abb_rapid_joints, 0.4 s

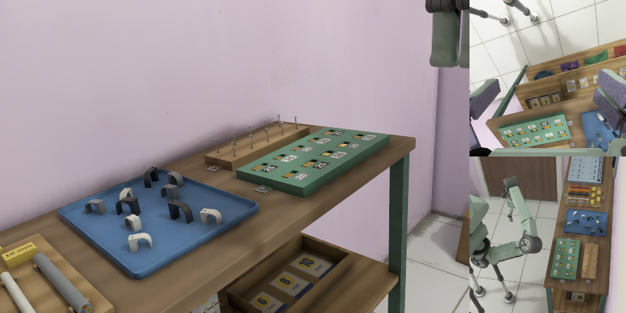R joints -9 118 -51 113 -47 109 -40, 289 307 210, 0 0 -100, 0 100 0, 120. Torso joints 558. Base. Camera 86 675 268, 86 -38 -33, -44 -89 -13
MoveAbsJ [-8.9,117.6,-50.8,113.1,-46.8,109.3,-40.3], vmax, fine, tool0;
g_MoveTo 119.9;
Set_torso [557.6];
Set_base [0.0,0.0,0.0];

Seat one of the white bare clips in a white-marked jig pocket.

MoveAbsJ [-9.0,117.6,-51.0,113.0,-46.8,109.3,-40.3], vmax, fine, tool0;
Set_base [49.0,55.8,7.8];
